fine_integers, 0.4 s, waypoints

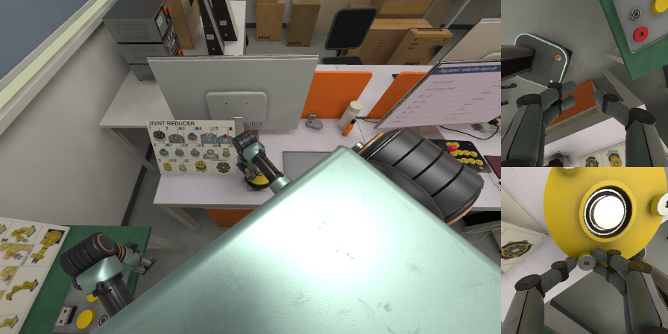R 422 -263 140, -3 -1 -100, -96 -28 3, 21, tips 0 -19 145, 12 19 147, -12 19 146. L 345 230 209, 0 0 -100, 94 34 0, 24, tips 0 21 145, 12 -19 147, -12 -20 146. Base. Camera 105 -40 886, 39 -30 -87, -60 -80 0
42242,-26303,14012,24947,-18685,-310,2072,0,-1902,14479,1152,1889,14659,-1151,1872,14644,34538,22965,20865,-18009,-25711,-39,2385,0,2134,14521,1152,-1928,14681,-1151,-1994,14647,0,0,0

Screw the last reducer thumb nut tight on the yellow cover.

42067,-26100,14022,30371,-6821,-30,2147,0,-1910,14473,1151,1985,14655,-1152,1927,14619,34552,22955,20868,-18010,-25711,-40,2371,0,2122,14538,1151,-1937,14676,-1151,-1984,14651,19,4,3
